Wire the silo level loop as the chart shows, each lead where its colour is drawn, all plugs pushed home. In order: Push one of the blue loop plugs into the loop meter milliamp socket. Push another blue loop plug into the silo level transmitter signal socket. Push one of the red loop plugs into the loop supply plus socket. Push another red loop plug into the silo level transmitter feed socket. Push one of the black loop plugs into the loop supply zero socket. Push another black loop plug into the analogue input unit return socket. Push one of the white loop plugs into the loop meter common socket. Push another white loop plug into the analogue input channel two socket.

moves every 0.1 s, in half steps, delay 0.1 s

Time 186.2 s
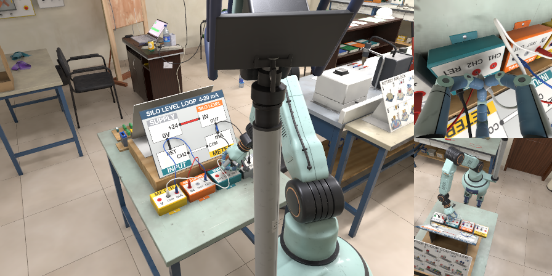C533 R516713511448584512416447506006t500493630i512505633m488504633e554584462

R503510498497500483500
R503510501499500482500
R501510502
R501508502500500496500
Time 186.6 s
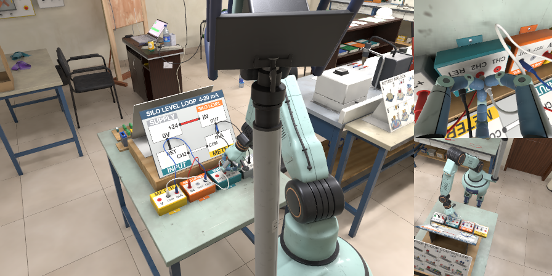C533 R517715511457590511410456506006t500493629i512505634m488504633e552583461

R502508499
hold
R500506500
hold
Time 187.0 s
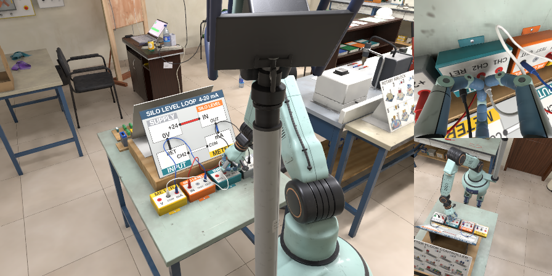C533 R517715511458590511410458506006t500493629i512506634m488504633e551583461

hold
R500504500498500497500t500498501i492497495m508498495
R500502500498500492500t500493503i498500498m502502498
R500502500498500492500t500490503i503503499m498504499
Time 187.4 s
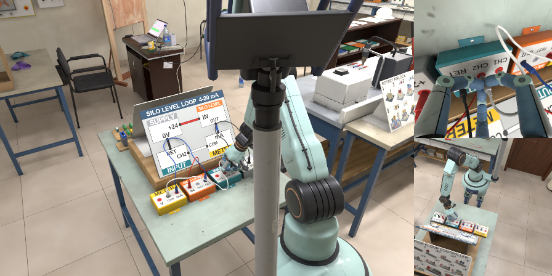C533 R517715511459590511410458506006t500493629i512506634m488504633e551583461

R500502500498500492500m497505499
R500500500498500492500t500495501i503503499
R500498500498500492500i503502500m498503501
R497492499495500487500i501501500m499501500
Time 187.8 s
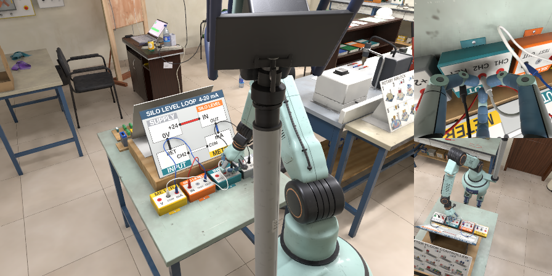C533 R517715511465593509407464507017t500484632i514508632m486508632e550583460

R497488499494498481500
R496484497493498474500m500499500
R497480499493498472500t500505500i496498500m504497500
R496480500493498472500
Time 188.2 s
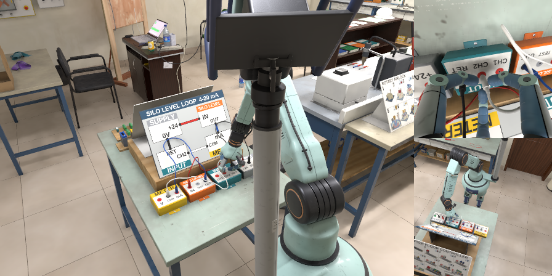C533 R517713511477597505403477508019t500483632i515509632m485509632e547582458

R498486501494500478500i496498500m504498500
R500492500497500486500t500504500i496497500m504498500
Rt500504500i496497500m504498500
R500502500t500504500i496497500m505498500
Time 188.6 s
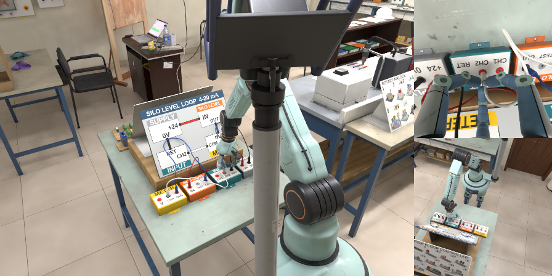C533 R517710511493600501401493507009t500488632i511507632m489506633e543582457

R500504500t500504500i499500500m505497500
R500508500t500504500i500501500m501500500
R500514500t500504500m500501499
R500516500t500501500i499500500m502500499
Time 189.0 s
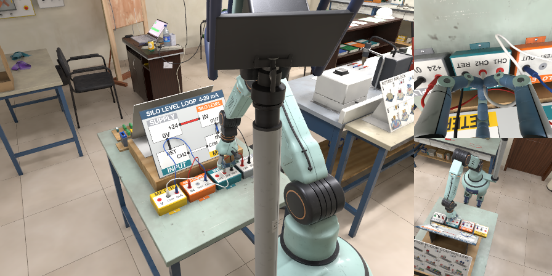C533 R517710511493600501401493507003t500492632i510504633m491504634e543582457

R502518499t500505496i489494493m511494493
R501522497t500511490i481489484m519488484
R499524498t500516486i476486477m524485477
Ri476487477
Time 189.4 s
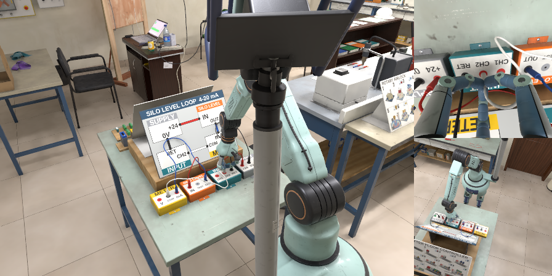C533 R517711511493600501401493507003t500494632i510505632m491505632e542583458

R501516497
hold
hold
R501512497t500514488i478488480m522487480
R501508497t500502496i490495491m510494491
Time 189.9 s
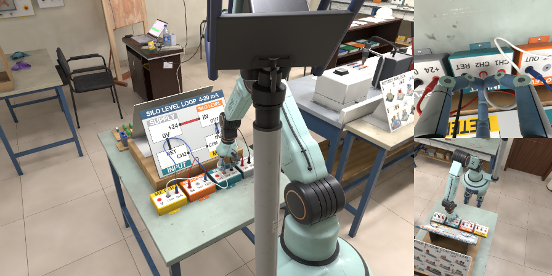C533 R517712511493600501401493507003t500494631i510505632m491505632e542584458

R499504498t500489501i504503499m495503499
R500500500500500500500t500483503i510506501m489506501
Rt500481504i512508502m487508502
R502496499t500490501m490506502
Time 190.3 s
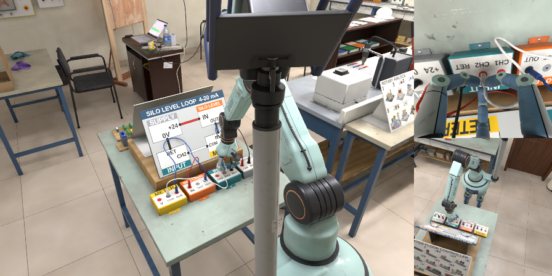C533 R517712511493600501401493507018t500482633i515508632m486508631e542584458

R505490497501500502500t500497499i504503501m496503501
R513480495500500504500i501502500
R529468486499500507500t500501499m501500500
R542460481500500509500i499500500
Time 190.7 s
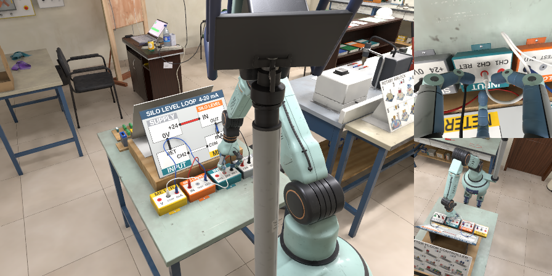C533 R519709510491600501401491507032t500476633i521512633m479512633e544581456

R546448479501500511500
R544436480500500512500
R539422483499498510500
R532416484500494504500t500494500i505503500m495503500
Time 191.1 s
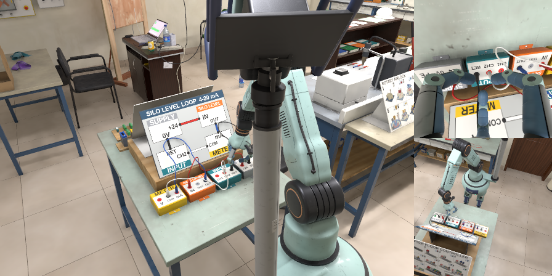C533 R528696506483598502402482507031t500477632i520512633m480512633e552572448

R528430484502488492500t500489504i513507507m487507507
R526450485505482481500t500487507
R523464487504478475500
R520472487505478472500
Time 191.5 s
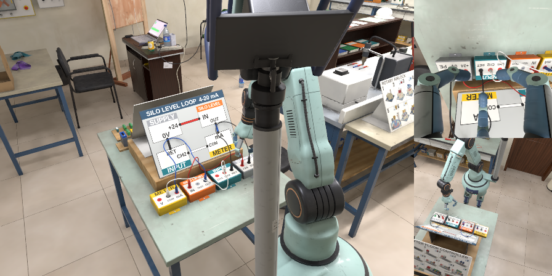C533 R535682502490599504401490496055t500465637i531518639m469518639e557564436

R520478487507480471500t500498501
R520478487507480471500t500498501
R518480488507480471500t500499500
R518482488507480471500
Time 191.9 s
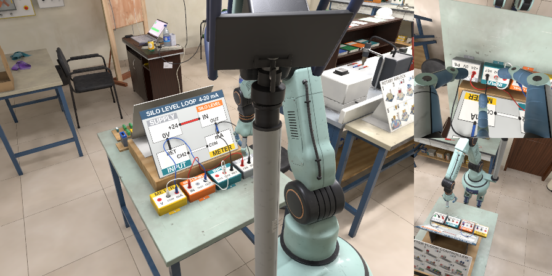C533 R540677500510599509403511481060t500462640i533519640m467519640e556561430

R518482488507480471500
R518482488507480471500
R520482487507480471500
R520482487507480471500
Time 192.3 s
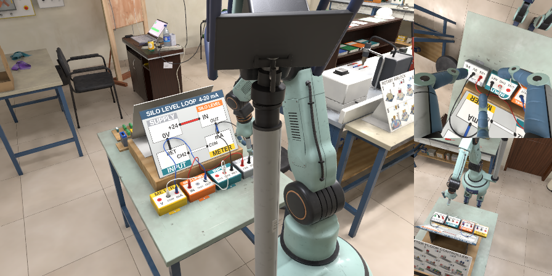C533 R544673497527595516410530469060t500462640i533519640m467519640e555559425

R516482488505480472500
R515486489505484476500
R511490491505488484500
R506494494501492490500
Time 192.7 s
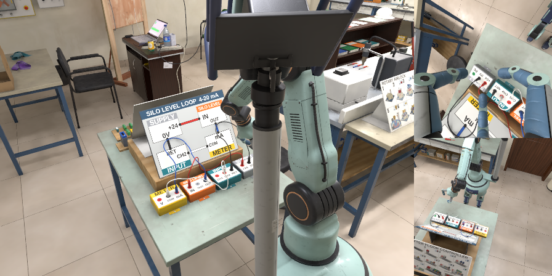C533 R548669495543587526424550458060t500462640i533519640m467519640e555558422

R503496498
R502500499501500497500
hold
hold
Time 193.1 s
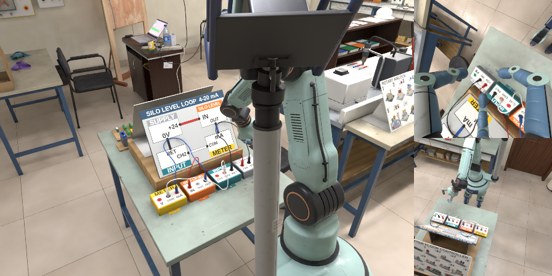C533 R549668494545585528427553457060t500462639i533519640m467519640e555558421

hold
hold
hold
hold
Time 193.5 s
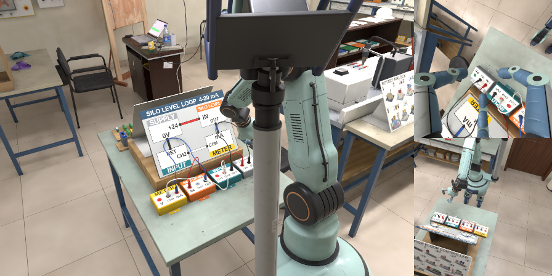C533 R549668494546585527427553457060t500462639i533519640m467519640e554558421

hold
hold
hold
hold
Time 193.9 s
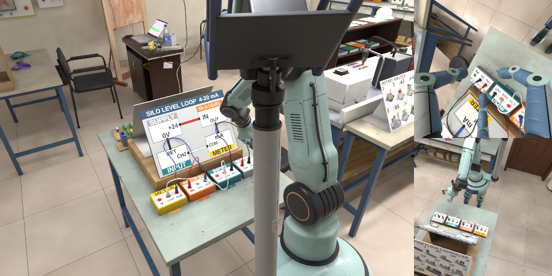C533 R549668494546585527427553457060t500462640i533519640m467519640e554558421

done
